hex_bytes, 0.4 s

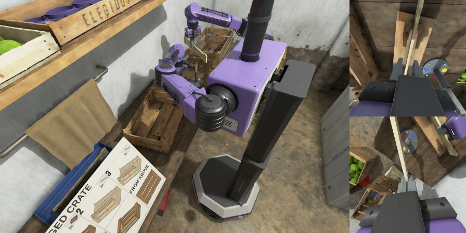R 72 546 1118, 0 100 0, -93 0 -37, 6. L -36 696 950, 0 100 0, 57 0 82, 28. Base. Camera 1628, -7 74 67, 100 10 0

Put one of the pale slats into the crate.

800800800800800800FF87FC80E922800800800B3A800800800
